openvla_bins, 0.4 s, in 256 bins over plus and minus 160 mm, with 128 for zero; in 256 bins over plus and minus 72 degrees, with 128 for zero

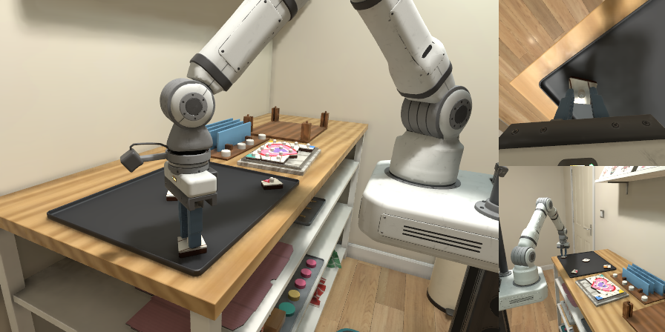R -101 118 552, -3 95 31, -53 -27 80, 26. Base. Camera 1200, 4 -95 -31

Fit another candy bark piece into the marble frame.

128 128 128 128 127 128 0 128 128 128
